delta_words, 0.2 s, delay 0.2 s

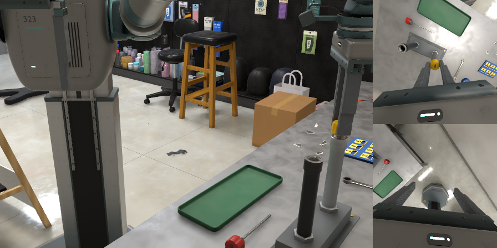R -271 180 637, 0 100 0, -100 0 -1, 128. L 294 280 694, 0 100 0, 12 0 99, 31. Camera 506, 0 37 93, 100 0 0

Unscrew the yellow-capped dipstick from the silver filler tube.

R right 0 tipaway 0 L up 1 ccw 61 close 10
